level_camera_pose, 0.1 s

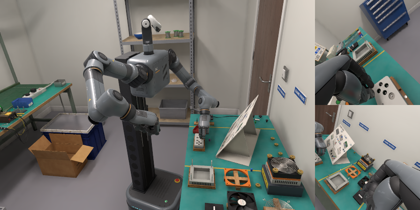R -66 481 743, 6 98 19, 99 -9 14, 0, tips 24 44 81, 24 47 124, 6 44 75, -13 40 67. L 219 823 1203, -1 100 -10, 18 10 98, 1, tips 17 -39 124, 24 -55 125, 6 -57 124, -14 -42 57. Base. Camera 910, -3 44 90, 100 8 0
R483620436506598519599491514000t500500500i500500500m500500500r500500500 L555706551499600490518510598001t500500500i500500500m500500500r500500500 B500500500

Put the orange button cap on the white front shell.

Rt501500500i500499500m500500501r500500501 L554706551501599488518511598000t501493498i500504499m500503499
